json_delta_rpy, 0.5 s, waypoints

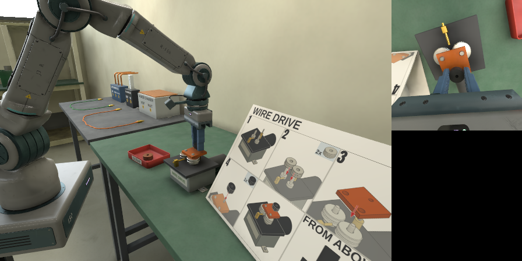R 552 37 970, 0 0 -100, -23 97 0, 28. Camera 419 -656 1256, 17 93 -32, 98 -19 -2

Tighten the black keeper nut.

{"arm": {"position": {"x": 3.3, "y": 1.7, "z": 0.1}, "rotation": {"roll": 0.0, "pitch": 0.1, "yaw": -65.0}, "grip": 0.17}}
